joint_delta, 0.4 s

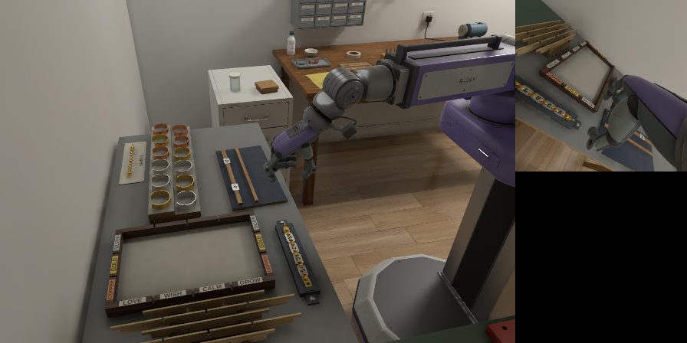R joints -12 92 7 -7 -55 11, 636 126 147, 0 0 -100, 100 5 0, 35, tips 15 10 113, 15 85 113, 6 36 87, -8 31 78, -18 32 70. Torso joints 683. Base. Camera 808 822 652, -12 -82 -56, -99 15 -1

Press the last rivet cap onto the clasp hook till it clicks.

done
